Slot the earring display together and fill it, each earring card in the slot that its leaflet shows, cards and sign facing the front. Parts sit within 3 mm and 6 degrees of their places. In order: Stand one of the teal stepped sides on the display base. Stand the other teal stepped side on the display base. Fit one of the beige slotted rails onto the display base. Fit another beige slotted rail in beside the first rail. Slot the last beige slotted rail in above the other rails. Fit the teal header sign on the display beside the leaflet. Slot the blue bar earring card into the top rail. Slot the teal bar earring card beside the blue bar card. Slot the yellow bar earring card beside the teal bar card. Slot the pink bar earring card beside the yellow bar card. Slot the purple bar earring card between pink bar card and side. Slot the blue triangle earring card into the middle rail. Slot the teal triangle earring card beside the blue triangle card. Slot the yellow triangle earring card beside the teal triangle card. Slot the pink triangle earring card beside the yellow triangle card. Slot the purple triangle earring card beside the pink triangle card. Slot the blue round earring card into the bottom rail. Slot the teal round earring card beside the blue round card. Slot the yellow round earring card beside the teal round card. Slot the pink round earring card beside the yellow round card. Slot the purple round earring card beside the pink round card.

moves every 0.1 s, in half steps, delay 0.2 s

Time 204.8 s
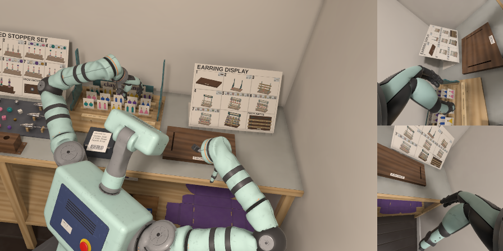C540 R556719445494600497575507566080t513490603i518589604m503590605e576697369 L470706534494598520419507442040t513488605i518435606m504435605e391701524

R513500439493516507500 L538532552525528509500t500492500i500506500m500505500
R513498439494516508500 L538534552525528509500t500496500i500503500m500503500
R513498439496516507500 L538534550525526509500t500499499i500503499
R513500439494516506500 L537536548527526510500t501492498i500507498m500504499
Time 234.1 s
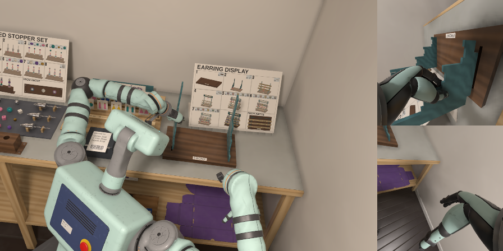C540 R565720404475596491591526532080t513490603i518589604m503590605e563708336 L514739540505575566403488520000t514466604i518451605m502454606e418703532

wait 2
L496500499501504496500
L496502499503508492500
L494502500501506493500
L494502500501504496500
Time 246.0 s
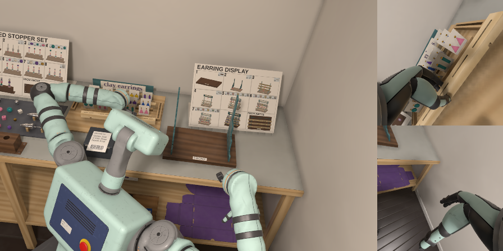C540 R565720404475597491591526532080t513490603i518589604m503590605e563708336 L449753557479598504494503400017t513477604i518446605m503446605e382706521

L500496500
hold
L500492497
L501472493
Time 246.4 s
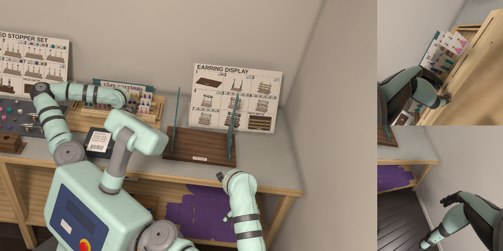C540 R565720404475596491591526532080t513490603i518589604m503590605e563708336 L450752557479598504494503400017t513477604i518446605m504446605e382706521

L506448486
L514424477501500499500
L521410470e528468503
L531406466501500501500
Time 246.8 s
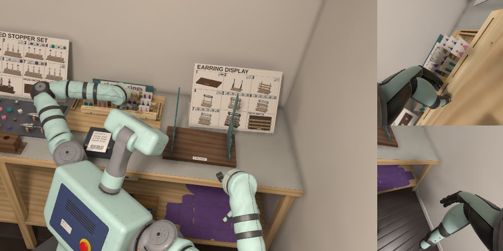C540 R565720404475597491591526532080t513490603i518589604m503590605e563708336 L452740554480598505494504400017t513477604i518446605m504446605e384704521

L543410460
L554422455503500500500
L564434451504500501500
L575452448
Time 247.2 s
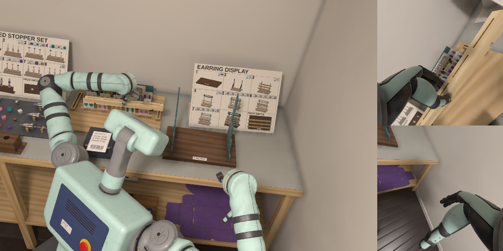C540 R565720404475597491591526532080t513490603i518589604m503590605e563708336 L461724546479598506494505400017t513477604i518446605m504446605e394694522

L584468448
L586486448503500500500
L588498449
L589510454
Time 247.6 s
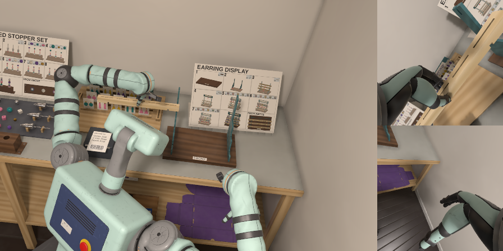C540 R565720404475597491591526532080t513490603i518589604m503590605e563708336 L479717535478597508494507400017t513477604i518446605m504446605e413681520

L588520455501502499500
L588528458503502500500e600502487
L588534461e600514487
L585540463503500497500e595520485
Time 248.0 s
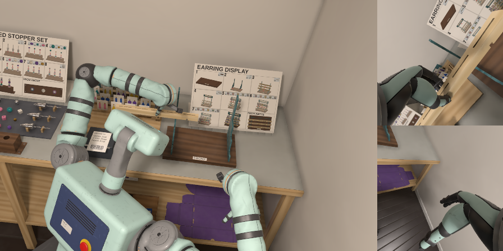C540 R565720404475597491591526532080t513490603i518589604m503590605e563708336 L499721526477597510494509401017t513477604i518446605m504446605e435677516

L584544468
L583548470501502499500
L582550472501502499500
L576550478
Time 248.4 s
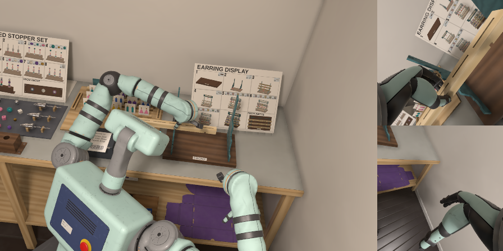C540 R565720404475597491591526532080t513490603i518589604m503590605e563708336 L519731518477597511494510401017t513477604i518446605m504446605e456681510

L571550483503502497500e574556480
L568550489e569564482
L564548496501500499500e564566479
L549538504
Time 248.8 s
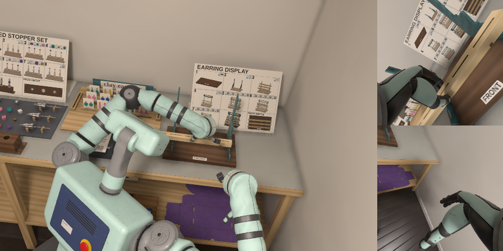C540 R566720404475597491591526532080t513490603i518589604m503590605e563708336 L536742514477596513493511401017t513477604i518446605m504446605e472692504

L533528510
L514512509
L501502504
hold
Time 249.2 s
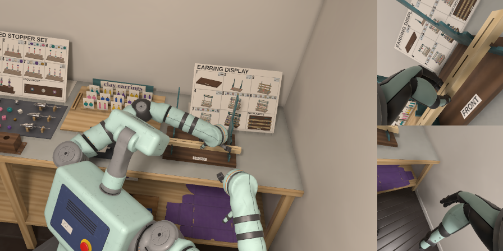C540 R566720404475596491591526532080t513490603i518589604m503590605e563708336 L545749515476596513494512401017t513477604i518446605m504446605e480700501

hold
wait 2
L496496501
L493496501
hold
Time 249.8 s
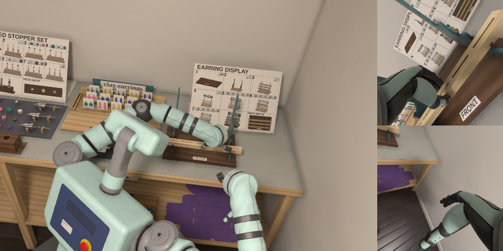C540 R565720404475596491591526532080t513490603i518589604m503590605e563708336 L545749515477596513493512401017t513477604i518446605m504446605e479700501

hold
hold
L497500500t501489497i500505499m499504499
L497504500
L497504500
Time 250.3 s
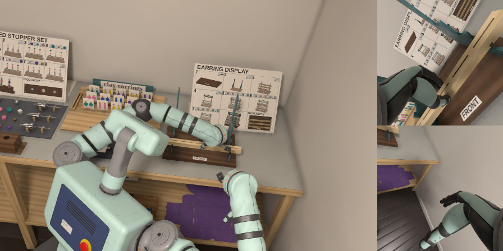C540 R565720404475596491591526532080t513490603i518589604m503590605e563708336 L544749516477596513493512401017t513476604i518446605m504446605e479700502

L496502499
L496500499
hold
L497498500
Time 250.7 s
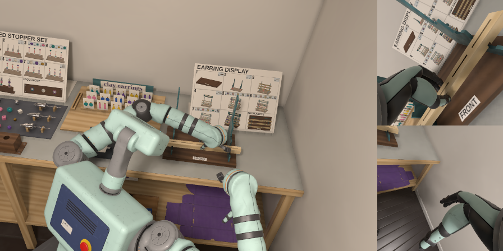C540 R565720404475596491591526532080t513490603i518589604m503590605e563708336 L544751515477596513493512401017t513476604i518446605m503446606e479701502

L497500500
hold
L497498497
L497500497
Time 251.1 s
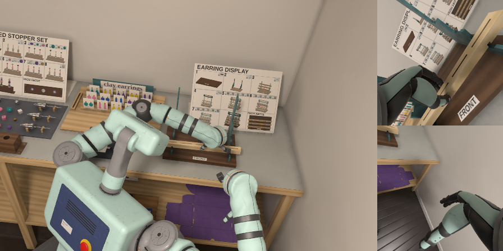C540 R565720404475596491591526532080t513490603i518589604m503590605e563708336 L544751516477596513493512401017t513476604i518446605m503446606e479701502

L497502500
hold
hold
hold
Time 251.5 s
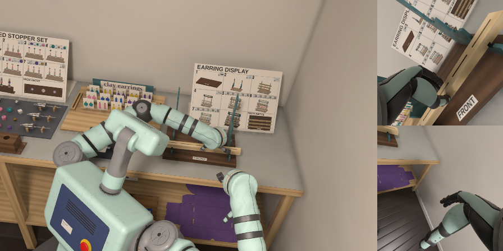C540 R565720404475596491591526532080t513490603i518589604m503590605e563708336 L544752516477596513493512401017t513476604i518446605m503446606e480702502

hold
L496498499501504499500
L496500496504506499500
L497500497504504499500
L497498497501504499500
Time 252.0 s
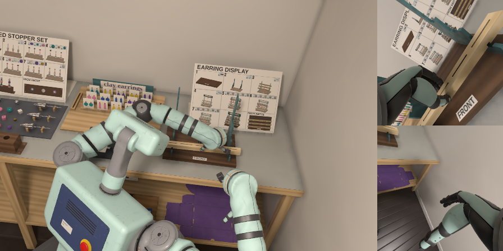C540 R565720404475596491591526532080t513490603i518589604m503590605e563708336 L544752515478596514492513401017t513476604i518446605m503446606e479701503

L496498496
L496498496t499490497i500506498
L497498494
L497498494
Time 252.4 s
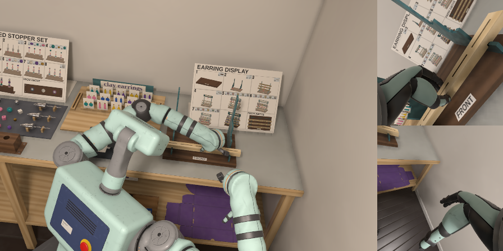C540 R565720404475596491591526532080t513490603i518589604m503590605e563708336 L544753515478596516489514402017t513476604i518446605m503446606e479701503

L496496496
L496496496
L496498499494500500500
L497498500490500501500
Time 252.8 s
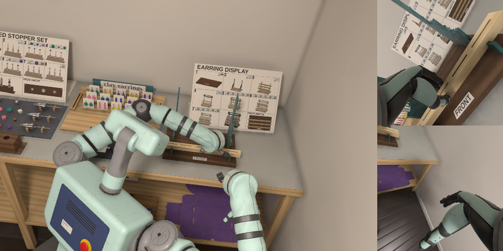C540 R566720404475596491591526532080t513490603i518589604m503590605e563708336 L544753514478596516490514402017t513476604i518446605m503446606e479701503

L497498503487500501500
L497498503486500500500
L497500503490500499500
L496502504494500500500
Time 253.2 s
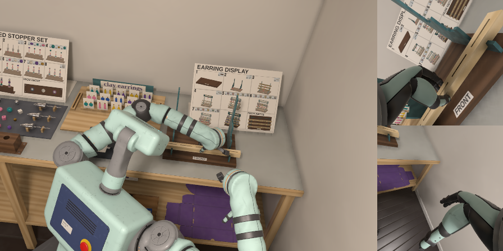C540 R565720404475596491591526532080t513490603i518589604m503590605e563708336 L544754514478597507490505401017t513476604i518445605m503446606e478702504

hold
hold
Lt500492498i500505499m501503499
Lt500497500i500502500m500501500
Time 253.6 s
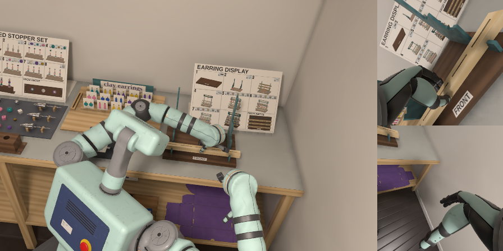C540 R565720404475596491591526532080t513490603i518589604m503590605e563708336 L544754515478597505490502401019t513477605i518445605m503445606e478703505

Lt500501500i500499500m500499500
Lt500501500i500499500
Lt500502500i500498500m500498500
Lt500502500i500497500m500497500
Lt500504500i500496500m500496500
Lt500503500m500496500
Lm500497500
hold
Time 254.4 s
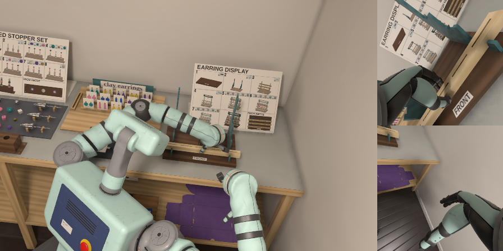C540 R565720404475596491591526532080t513490603i518589604m503590605e563708336 L544754515478597505490502401026t513481604i518441605m503442606e478703505

Lm501499499
Li499499500
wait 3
L497474497500496497500
L494448497503492494500
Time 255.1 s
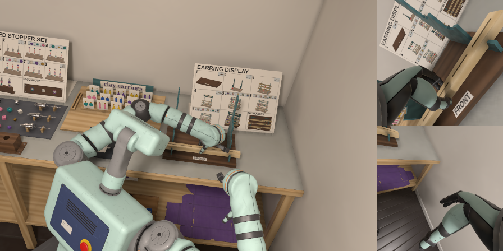C540 R565720404475596491591526532080t513490603i518589604m503590605e563708336 L544754515478597505490502401029t513482604i517439605m504439605e478703505

L480428506
L463418517500496497500
L445418527497494497500
L429422534497490497500e442456527
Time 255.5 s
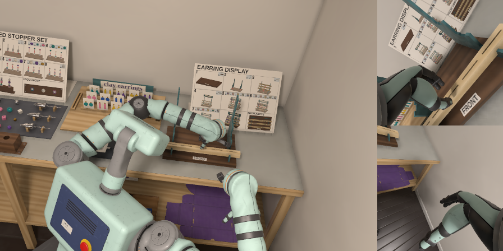C540 R566720404475596491591526532080t513490603i518589604m503590605e563708336 L541740516480598505494504400030t513482604i517439605m504439605e473694505

L416434538497488497500e429462534
L408446541497488497500e419466535
L404458545497488497500e414474535
L401468548496488496500e411484535
